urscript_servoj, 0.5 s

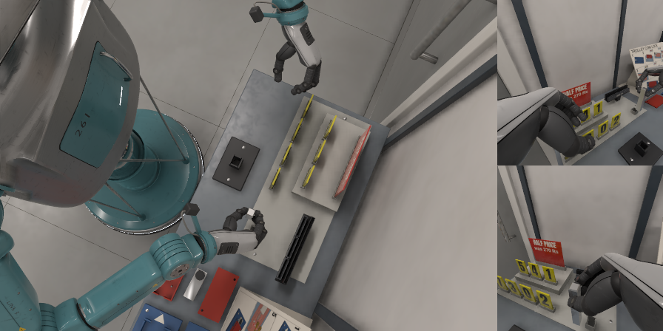R joints 22 42 -50 112 21 -41 82, 444 -96 973, 8 66 -74, 99 -13 0, 11, tips 15 34 124, 21 60 126, 4 60 125. L joints 16 35 -9 106 68 -71 12, 444 196 1037, -18 -55 -82, -95 31 0, 29, tips 15 -25 124, 21 -69 125, 4 -69 125. Torso joints 444. Base. Camera 450 -173 2100, -3 16 -99, 96 28 1
servoj([0.3857, 0.7377, -0.8679, 1.9575, 0.3713, -0.7083, 1.4344]) # right
rq_move(225) # right
set_thumb([0.015, 0.034, 0.124]) # right
set_index([0.021, 0.060, 0.126]) # right
set_middle([0.004, 0.060, 0.125]) # right
servoj([0.2807, 0.6037, -0.1484, 1.8467, 1.1943, -1.2474, 0.2069]) # left
rq_move(177) # left
set_thumb([0.015, -0.025, 0.124]) # left
set_index([0.021, -0.069, 0.125]) # left
set_middle([0.004, -0.069, 0.125]) # left
set_torso([0.444])
set_base([0.000, 0.000, 0.0000])

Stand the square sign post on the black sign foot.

servoj([0.2844, 0.4827, -0.9326, 2.0729, 0.0528, -0.9594, 1.5280]) # right
rq_move(255) # right
set_thumb([0.016, 0.047, 0.120]) # right
set_index([0.021, 0.051, 0.123]) # right
set_middle([0.004, 0.055, 0.124]) # right
servoj([0.2809, 0.6027, -0.1494, 1.8457, 1.1931, -1.2464, 0.2063]) # left
set_thumb([0.015, -0.024, 0.124]) # left
set_middle([0.004, -0.068, 0.125]) # left
set_base([0.000, 0.000, 0.0002])
